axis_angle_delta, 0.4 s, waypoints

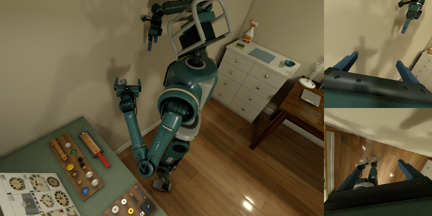R 328 -267 1274, 8 -2 -100, 0 -100 2, 110. L 361 48 1196, 39 -92 -8, -92 -39 -5, 110. Base. Camera 31 741 1810, 11 -67 -73, -95 -28 11

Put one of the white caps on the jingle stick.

right position: 0.0 0.0 0.0
left position: 3.2 3.8 -2.9; rotation: 0.18 0.54 0.82 10.8; gripper: 5.7
base: 0.0 0.0 0.0
